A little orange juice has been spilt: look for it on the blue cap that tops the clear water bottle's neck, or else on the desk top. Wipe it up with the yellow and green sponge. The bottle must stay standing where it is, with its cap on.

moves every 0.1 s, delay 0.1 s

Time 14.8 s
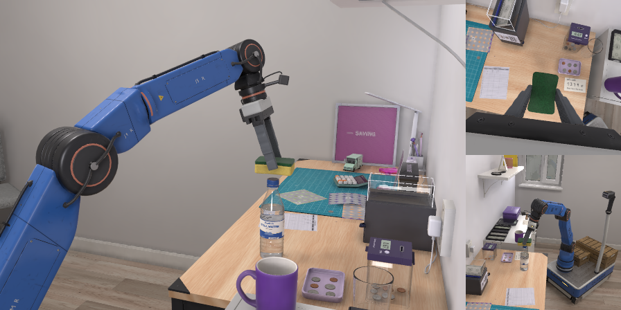C514 R529576540532594493473503404058

R528507538504500493500
R529524532503500495500
R527535523501500498500
R525542516500500501500
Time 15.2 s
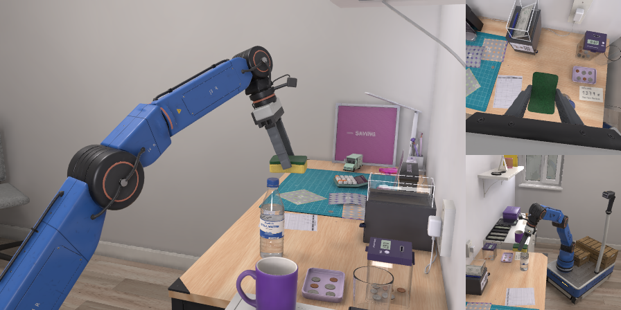C514 R540585553538593496473507404058

R523544513499500502500
R523545511498500502500
R522546509498500502500
R520546507498500503500
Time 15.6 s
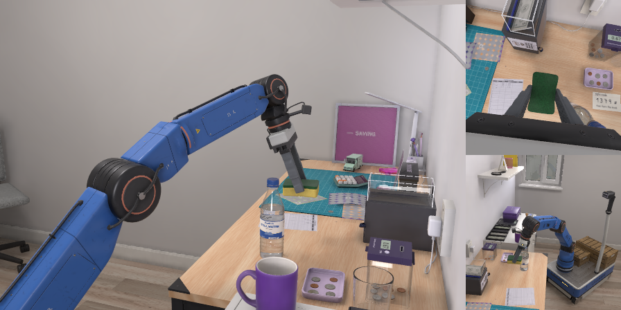C514 R550604558535594494472504404058

R519547506499500503500
R517549506499500503500
R515547504499500502500
R510542502499500502500
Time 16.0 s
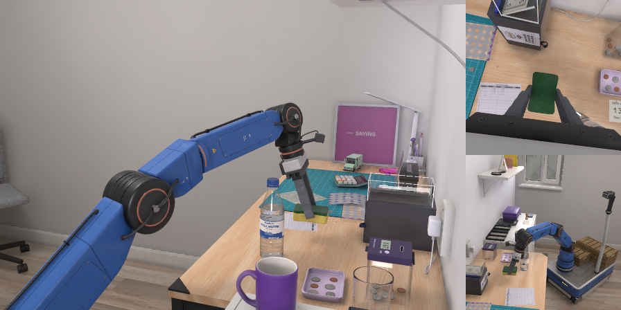C514 R557625561531595492472501404058

R506532500
R502522499
R500513499
R499505499
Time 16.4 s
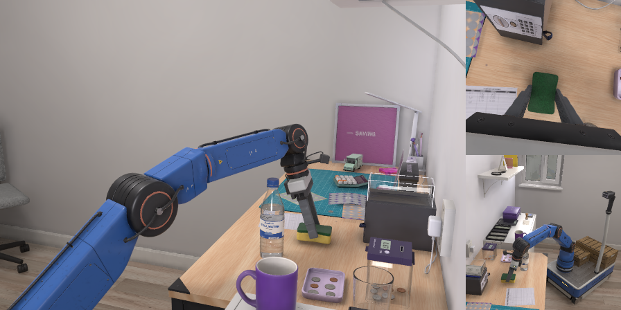C514 R559636561530595491472500404058

hold
hold
hold
hold
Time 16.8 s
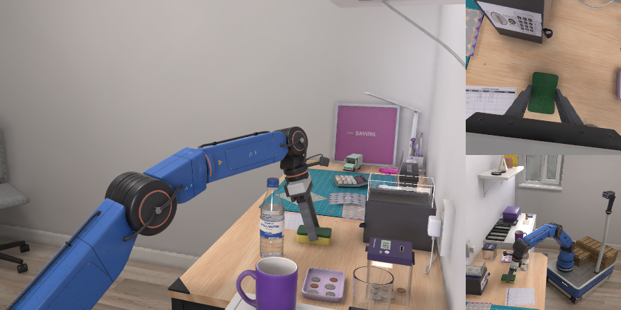C514 R559636561530595492472500404058

R499498500
R499498501
hold
hold
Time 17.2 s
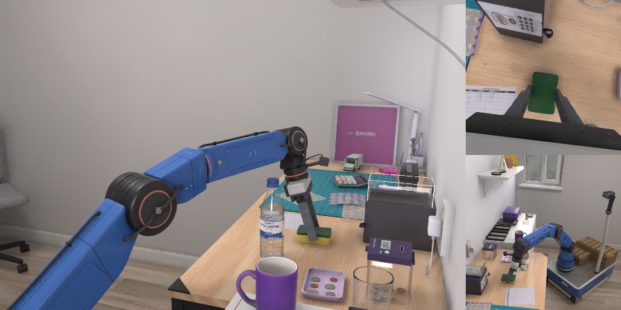C514 R559636561530595492472500404058

hold
R499498499500500500540
R499498499500500500540
R499498500500500500540
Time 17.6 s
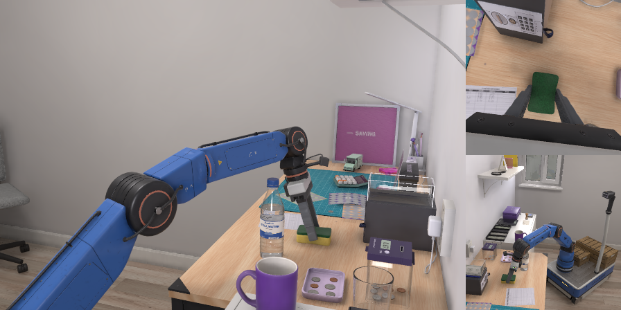C514 R559636561530595491472500404066

R500498500500500500540
R500498499500500500532
hold
hold
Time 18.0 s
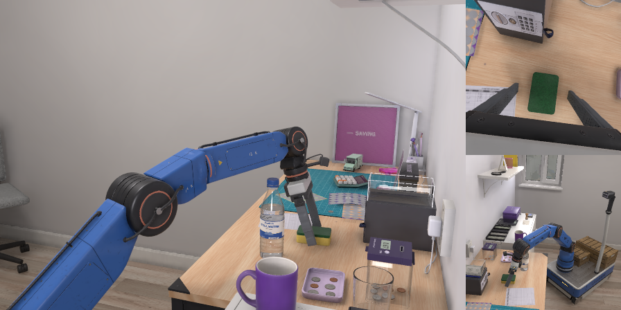C514 R559637561530595491472500404128

R499498500
R499493500
R499485500
R500474497
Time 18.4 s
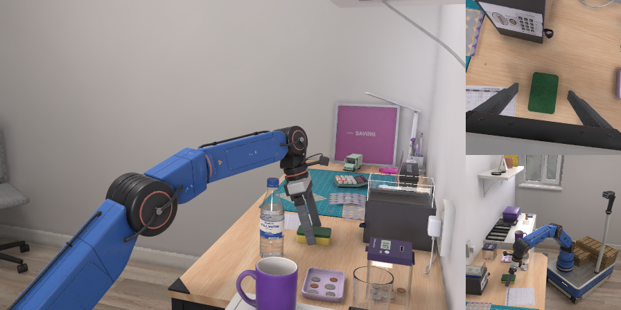C514 R559634561530595491472500404128

R500463494
R501457487
R502457478
R503461470
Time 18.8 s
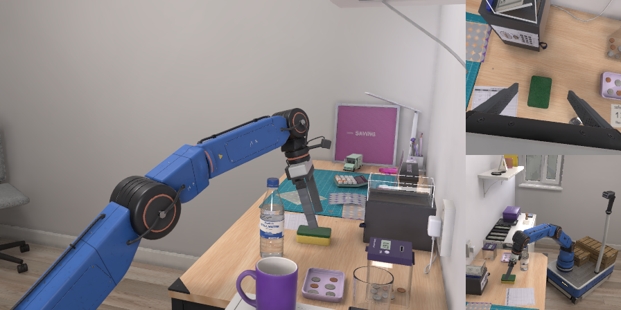C514 R560619556530595492472500404128

R502464466
R502471470
R501477477
R501487487
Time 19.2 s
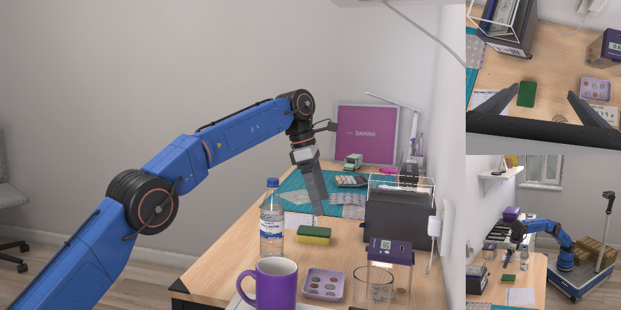C514 R560608545530595492472500404128

hold
hold
hold
hold
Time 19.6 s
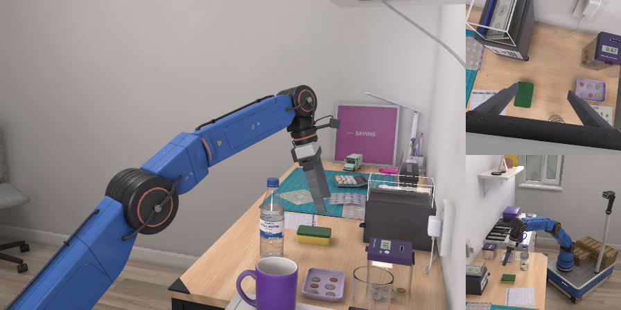C514 R561607543530595491472500404128

hold
hold
R499497499
hold
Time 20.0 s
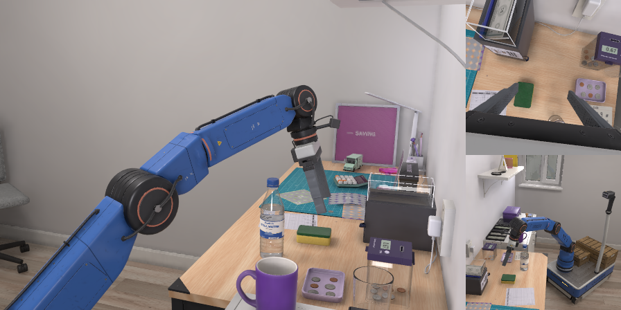C514 R561607543530595491472500404128

hold
R499498500
hold
hold
